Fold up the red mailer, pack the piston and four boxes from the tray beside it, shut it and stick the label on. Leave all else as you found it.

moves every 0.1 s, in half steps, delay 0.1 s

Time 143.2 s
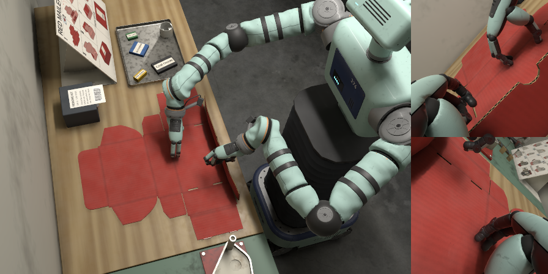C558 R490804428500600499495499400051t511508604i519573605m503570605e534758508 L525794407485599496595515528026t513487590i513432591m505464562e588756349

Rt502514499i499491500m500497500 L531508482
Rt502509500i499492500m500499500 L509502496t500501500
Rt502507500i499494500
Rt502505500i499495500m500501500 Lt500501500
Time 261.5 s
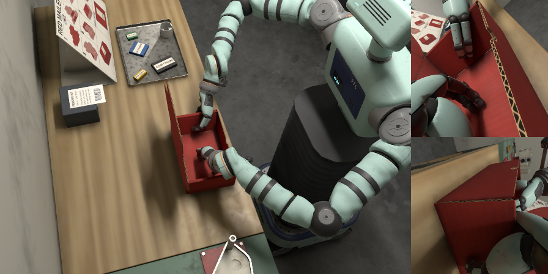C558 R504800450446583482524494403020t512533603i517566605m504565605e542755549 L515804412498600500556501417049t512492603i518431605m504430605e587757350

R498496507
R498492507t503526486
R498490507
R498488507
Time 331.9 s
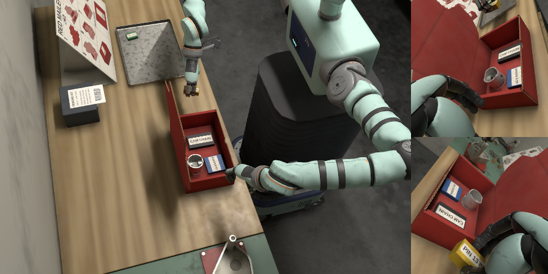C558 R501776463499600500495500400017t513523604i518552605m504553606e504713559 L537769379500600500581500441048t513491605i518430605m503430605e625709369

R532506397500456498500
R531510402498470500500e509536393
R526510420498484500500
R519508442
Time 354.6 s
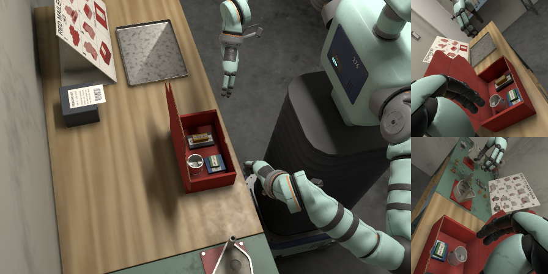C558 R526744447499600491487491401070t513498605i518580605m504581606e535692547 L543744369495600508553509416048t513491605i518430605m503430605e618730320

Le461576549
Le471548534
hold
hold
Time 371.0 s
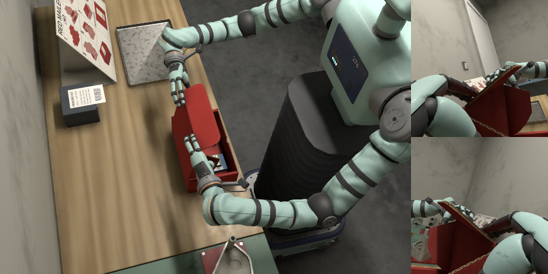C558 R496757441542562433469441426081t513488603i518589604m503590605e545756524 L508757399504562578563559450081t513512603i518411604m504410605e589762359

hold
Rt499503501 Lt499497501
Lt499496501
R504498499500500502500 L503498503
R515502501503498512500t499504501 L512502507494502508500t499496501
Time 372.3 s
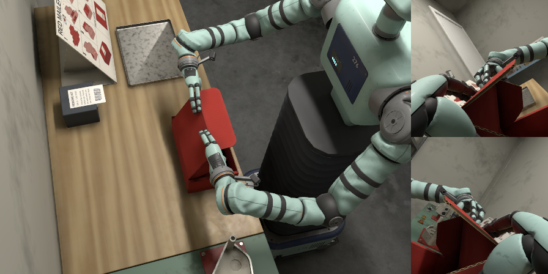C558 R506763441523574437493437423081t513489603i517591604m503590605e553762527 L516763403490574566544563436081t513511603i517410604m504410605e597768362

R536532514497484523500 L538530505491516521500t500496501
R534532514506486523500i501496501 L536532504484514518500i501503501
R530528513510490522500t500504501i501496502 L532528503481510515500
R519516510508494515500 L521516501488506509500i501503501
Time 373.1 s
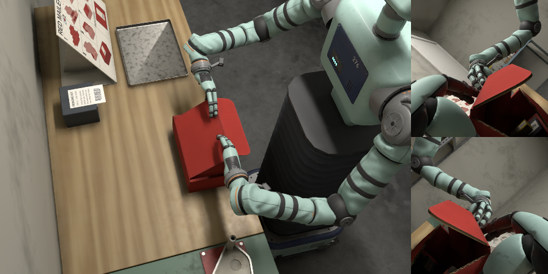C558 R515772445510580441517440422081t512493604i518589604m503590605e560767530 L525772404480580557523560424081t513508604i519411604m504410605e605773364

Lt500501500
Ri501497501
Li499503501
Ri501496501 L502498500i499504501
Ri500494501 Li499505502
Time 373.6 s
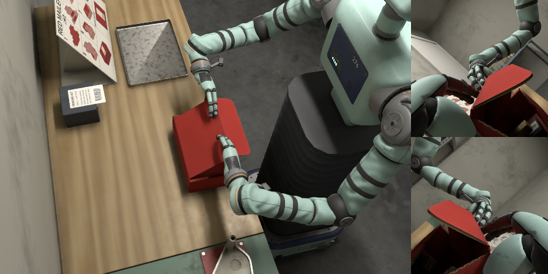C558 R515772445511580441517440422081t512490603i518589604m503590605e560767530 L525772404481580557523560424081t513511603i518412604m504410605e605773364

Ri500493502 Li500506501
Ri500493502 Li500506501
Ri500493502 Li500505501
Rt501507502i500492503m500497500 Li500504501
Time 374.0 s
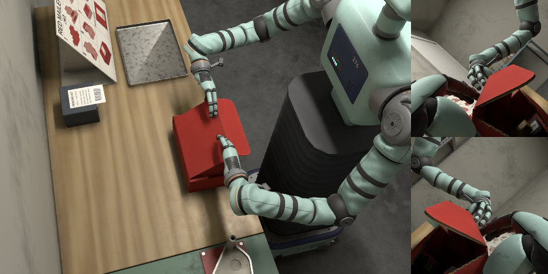C558 R515772445511580441517440422081t512490603i518585605m503590605e560767530 L525772404481580557523560424081t513510603i517417605m504410605e605773364

R502492501509510494500t501513502i500498501m500492500
R503486505518520487500t500517501i500501500m500488500 Li500503501
R506484509521526485500t500508501i500504499m500488500 Li500503501
R506482507523528484500t500497500m500488500 L502498501498500500500i500504501
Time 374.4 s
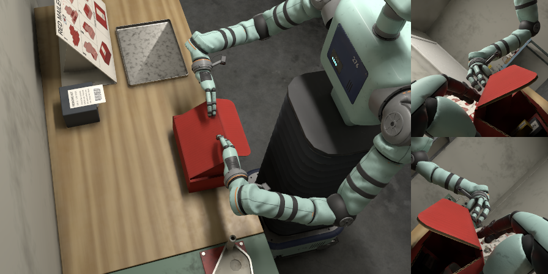C558 R515771445510583445508445417071t513499605i518582606m503583605e560765532 L525772404481580557523560424081t513510603i517419606m504410605e605773364

R506482507523528484500t501502500i500499500m500501500 Li500503500
R504482507525528484500t501509500i500493501m500501500 L502498500
R502482508525526484500t501512500i500493501m500502500 Li501502500
R504482507522526482500t500499500i500500499m500495500e476474512 Li501503501
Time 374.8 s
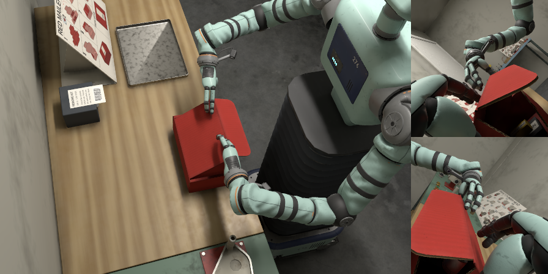C558 R516768448511591459483461409064t513503605i518582606m503577605e558760539 L525772404480580557523560423081t513510603i517420606m504410605e605773364

R504482507522528482500t500501500i500497499e475474508 Li501504501
R504482507525528484500i500493499m500495500 Li500503501
R504482507525528484500t500501500i500490500m500496500 Li500502500
R504484507523528484500t500502500i500496500
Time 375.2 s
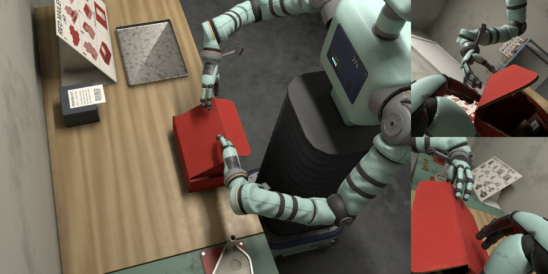C558 R516765450517595473460482410055t513507605i518577606m503572605e552754541 L525772404480580557523560423081t513510603i518420606m504410605e605773364

R503484503523528484500t500499500i500501500m500499500 Li501501500
R504484499525530484500t500507500i500497500m500498500 Li501502501
R508490482526534489500t500499500i500499500m500499500 Li501501500
R512496464528538497500t500502500m500498500 L501494498i500502500
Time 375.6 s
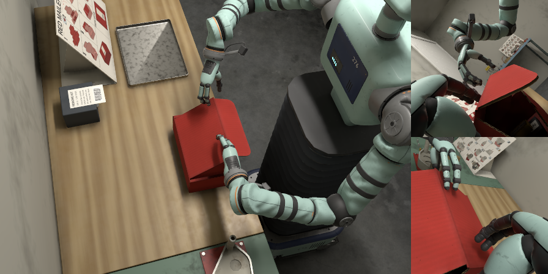C558 R517763451524596487440504420050t513509605i518572606m503570605e544744541 L525772404480580557523560423081t513510603i518420606m504410605e605773364

R514500455527540502500t500498500i500499500m500501500e452470431 L491474490i500501500
R515502451526538504500m500501500e456474422 L479452481
R519506450513526511500 L461450483488500495500
R524510455500512516500 L444458491472500488500i500494499
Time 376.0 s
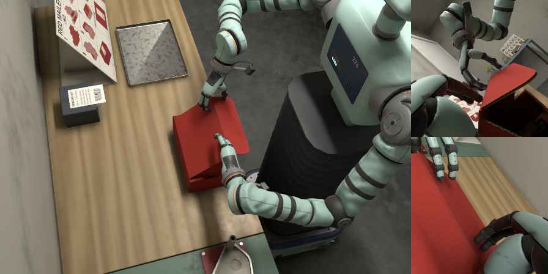C558 R519764441522598501419518445048t513509605i518570606m503570605e532737524 L521766402481581556524559422081t513510603i518421606m504410605e598768359

R518506473497502511500 L433476504457502484500i500491498e407430484
R510502491497500505500 L428496518448502480500
L422512536448500480500i500495499
L420526553453498485500
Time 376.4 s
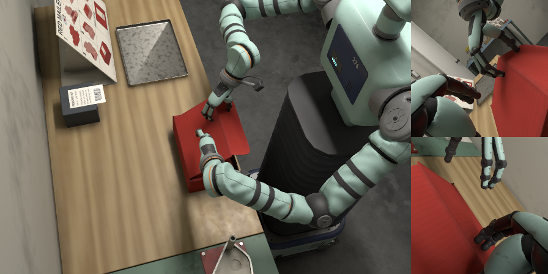C558 R522765435514599499416512448049t513509605i518570606m503570605e532738521 L508763402492595531527532409081t513510603i518413605m504410605e582756357

L428538567467498490500
Rt500500499i500499499 L438546575478500493500
R502498501 L455558567485500498500
Rm500499500 L467570551490498500500
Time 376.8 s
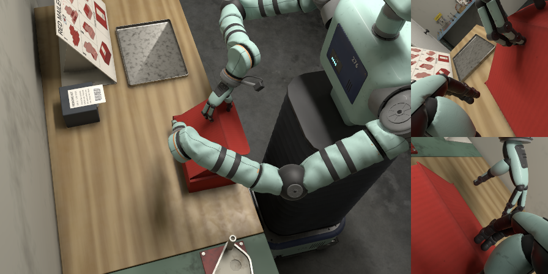C558 R522765436514599499416511447049t513509605i518570605m503570605e532738521 L492772414503600506529504404081t513510603i518412605m504410605e565742372

Ri500499500 L485574531494498501500
L501572512
L512554505
Ri500498500 L517530504
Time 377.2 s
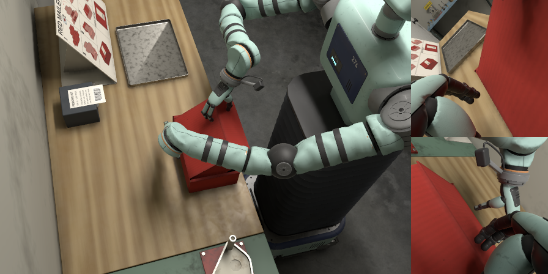C558 R522765436514599499416511447049t513509604i518570605m503570605e532738521 L487788421504600501530499405081t513510603i518412605m504410605e561741383

L513510503
hold
hold
Ri500499501
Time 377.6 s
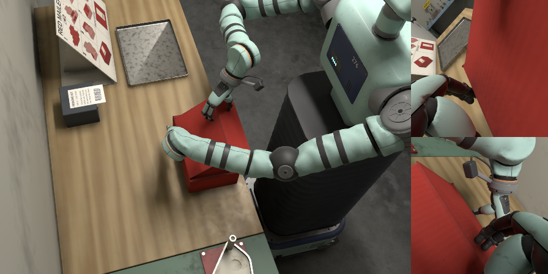C558 R522765436514599499416512447048t513509604i518570605m503570605e532738521 L489793422503600501530500405081t513510603i518412605m504410605e563744383

hold
L506496499
hold
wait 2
R504500501497500505500 L504496499
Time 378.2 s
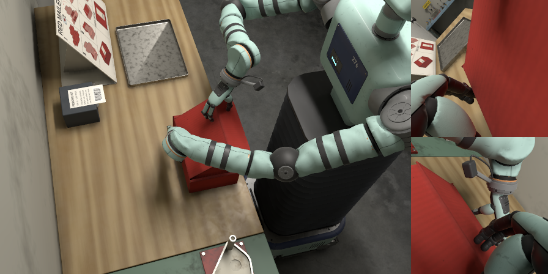C558 R522765436514599499416511447048t513509604i518570606m503570605e532738521 L490793421503600501530500405081t513510603i518412605m504410605e563744383

R506502501493500512500
R508504500491500515500
R508504500491500515500i500499499
R506504501491500515500
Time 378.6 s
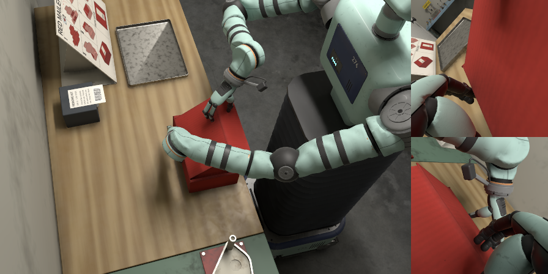C558 R522766436506600493415501447048t513509604i518569606m503569605e534741523 L490792421503600501530500405081t512510603i518412605m504410605e563744382

R504504499491500515500
R504504499489500515500t500500501
R504504499490498517500
R502506500492498516500i500501501
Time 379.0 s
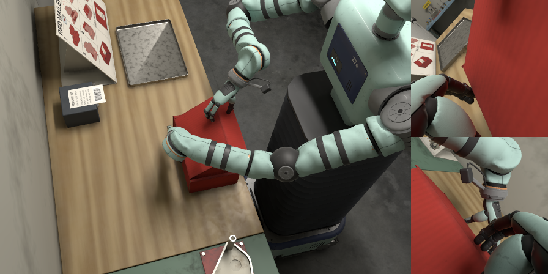C558 R522767436495599486416488447048t513508604i518569605m503569605e538746526 L490792421503600501530500405081t512510603i518412605m504410605e563744382

R500508500491500515500
R494510499491500513500i500501500
R489514497493498512500
R482516494498500507500
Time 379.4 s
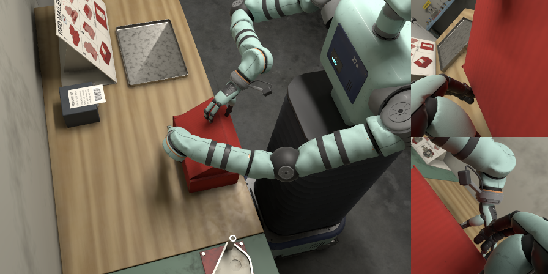C558 R520770435484596479418475448050t513507605i518570605m503569605e542749529 L490792421503600501530500405081t512510603i518412605m504410605e563744382

R478518493502502500500
R482520494502500501500t499503499 Lt501501500i500498499
R491520496499500506500t498505499
R500520498497500513500t498507499 Li501497499
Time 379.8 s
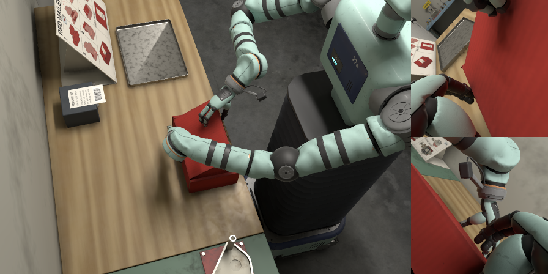C558 R517773434483597480418475448053t514504604i518570605m503569605e542750529 L490792421503600501530500405081t512511603i517412605m504410605e563744383

R506520501497500519500t498508500 Lt502500500
R511520503495500522500t498508500 Lt502499500
R511520503495500520500t498508500
R511522501495500520500 Lt502500500i502498499
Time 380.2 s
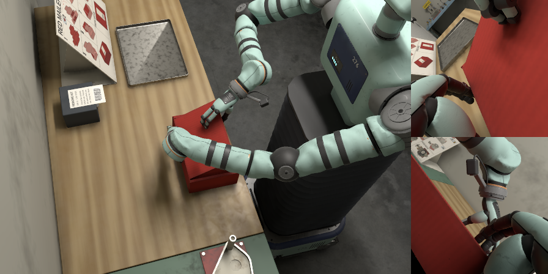C558 R518778435471593477422463449051t513507604i518571605m503570605e546754530 L490792421503600501530500405081t513510603i517411604m504410605e563744383

R513520501496502517500t497507500
R515510501501502506500t498507500i500498501
R515500501508502492500m500499500
R514494499510504483500 Lt501500500
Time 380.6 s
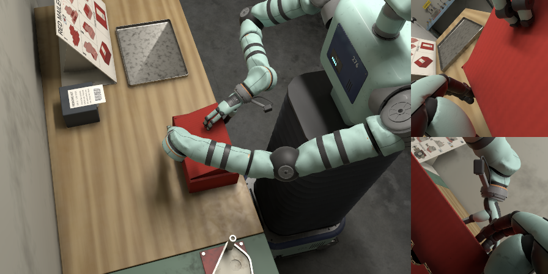C558 R520781435464590477425457450052t512509604i517573605m503573606e550758531 L490792422504600501530500405081t513511603i518412604m504410605e563744383

R516492498510504483500i501494500m501495499
R516492498510502483500i501492500e491500480 Lt499500500
R514492499510502483500t499505500i501492500m501494499e489498480 Li500497499
R515492501510504483500t500501501e492502477 Li499498499
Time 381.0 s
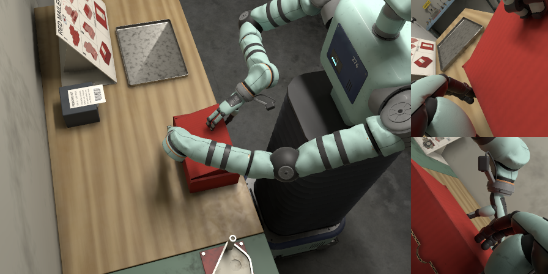C558 R523779435476596485419471449045t511513604i518571606m504571605e550759527 L490792421503600501530500405081t514511603i519412605m504410605e563744382

R515492501510504483500t501496501i500495500
R516494500510502481500t501495500 Li499500500
R516498500510502483500i499496499m499500500
R514508499509502487500m500502500
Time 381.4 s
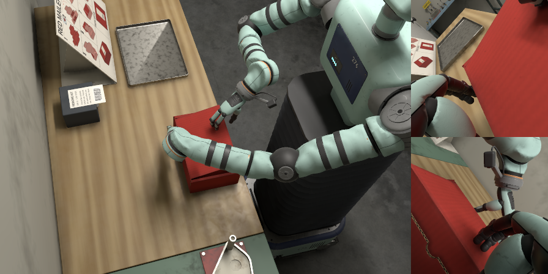C558 R527779436489599492415486450045t512510605i518569606m504568605e549760523 L490792421503600501530500405081t513511603i518410604m504410605e563745382

R512518499506502492500t501499500
R512520499503502495500
R510520498i500498500
R507520494i501499500
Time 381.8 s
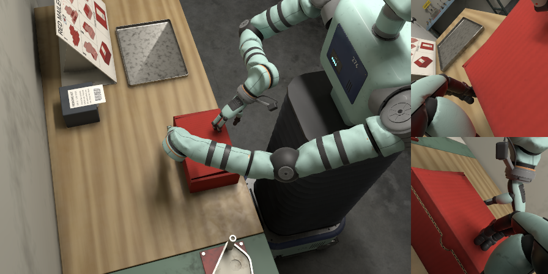C558 R529782435494600496413493451047t513509605i517567605m504570605e550762520 L490792421503600501530500405081t513511603i518410604m504410605e563745382

R505516495
R503508497i501501501
hold
Ri500502501
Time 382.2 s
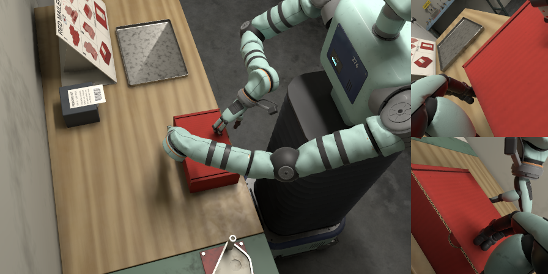C558 R530786435494600496413493451047t513509605i518567605m504570605e551763520 L490792421503600501530500405081t513511603i518411604m504410605e563745382

Ri500503500
hold
Ri500504500
R500494500t500503500i500497500m500498501 L502494500t500492501i500503501m500503500
R497468505499500502500t500508500i500491500m500492501 L495478497t500490501i500505501m500505500
R491444513496502509500t500512500i500488500m500488501 L491458496t500491501m500505500
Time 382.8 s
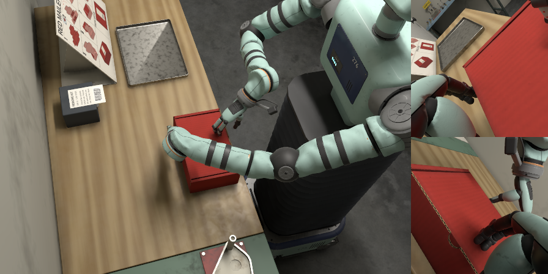C558 R529785435494600496413493451046t513510605i518568606m504569605e551763520 L489792421503600501530500405081t513507604i518412605m504412605e563744382

R473450540491506523500t500505500i500498500m500494500e493478547 L499434496t500493500i500506500m500505500
R455468567484508537500t500506499i500496499m500498499e502468592 L513418495502498501500t500493500i500505500m500505500
R446480581482508544500t500501500i500497500m500497500e515462612 L542434486510490506500t500494500i500505500m500505500e535532434
R442488584480510546500t500504500m500496500e527460609 L572464476517484510500t500493500i500506500m500505500e571566411
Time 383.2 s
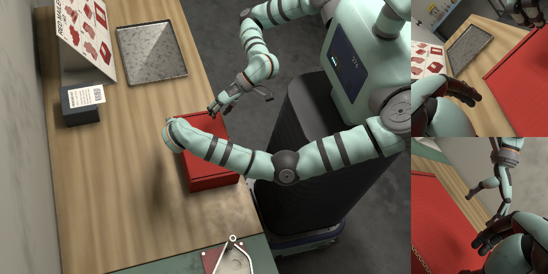C558 R521776445474596488415471456029t513519604i518560605m504561605e551759530 L490777420502600502532502405066t513497604i518419605m504418605e563742379

R440488583481510548500t500504499i500497499m500498499e535460599 L593484469521480511500t500493500i500505500m500505500
R442488580481510548500t501513497i500492498m500495498e541464585 L597494466523480511500t500493500i500505500m500505500
R442488580481510548500t500501500i500498500m500499500e544470570 L597496466524480513500t500494500i500506500m500505500
R440490583481510548500t500506499i500496500m500497500e544480553 L595498466522480513500t500495500m500505500
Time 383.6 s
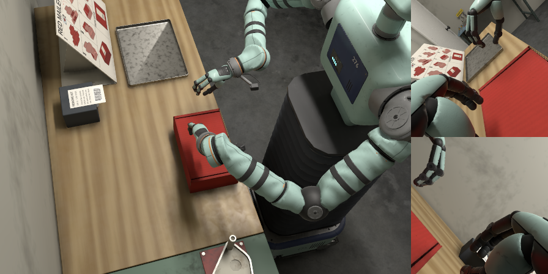C558 R506772463441578479428438470016t513526603i518553604m504556604e558750552 L509774414490598517545519413053t513490604i517425605m504424605e582758361

R440492581480508546500t499495501i500504501m499501501e540490537 L593500469521480511500i500505500m500505500
R442494576482508544500e532500523 L589500470521480511500t500497500i500505500m500505500
R454496563484508537500e523506511 L578498475519482510500t500497500i500505500m500505500
R466496547489506530500 L561498479514486507500t500497500i500505500m500505500
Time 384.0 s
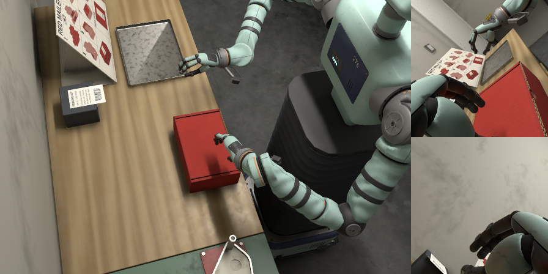C558 R492770480418552474451414484020t513524604i518556605m503556605e566747561 L528774408477593529555537425043t513486604i517432605m504430605e609770356

R483496525494504516500t500499501 L534500488t500497500i500505500m500505500
R496498507 Lt500497500i500505500m500505500
L501498498502500500500t500497500i500505500m500505500
Lt500497500i500505500m500505500
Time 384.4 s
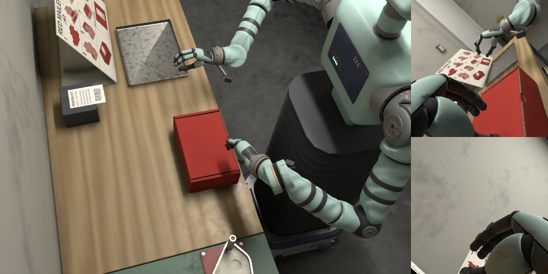C558 R489770485413542474459409489022t512522605i518557605m503557605e568748561 L534774406473591532557542429033t513483604i517438605m504436605e621773356

Lt500497500i500505500m500505500
Lt500497500i500505500m500505500 B507500500
Lt500497500i500505500m500505500 B522500500
Lt500497500i500505500m500505500 B535500500
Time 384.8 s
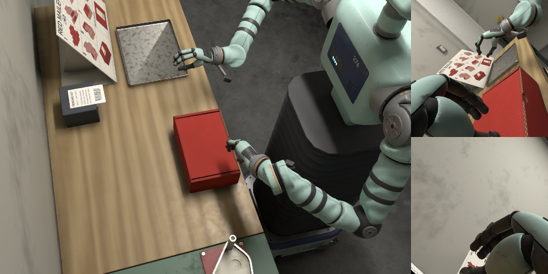C558 R488769484413542474460409489022t512522605i518557605m503557605e567748561 L533773405473591532557542429024t513479604i517444605m504441605e620773356

L483506496t500497500i500505500m500505500 B541500500
Lt500496500i500505500m499505500 B537500501
Lt500496500i500505500m499505500 B525500501
Lt500496500i500505500m500505500
